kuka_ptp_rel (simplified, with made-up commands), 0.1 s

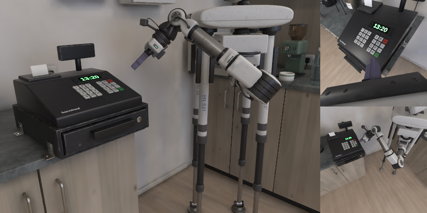R joints 2 92 51 115 94 84 -31, 463 -462 1142, 2 -72 -70, -100 -4 2, 0. Torso joints 574. Camera 1446 -362 1298, -95 -1 -30, -1 100 -2

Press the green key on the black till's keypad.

PTP_REL {A1 0.05, A2 0.03, A3 0.04, A4 -0.30, A5 -0.01, A6 -0.05, A7 0.24}
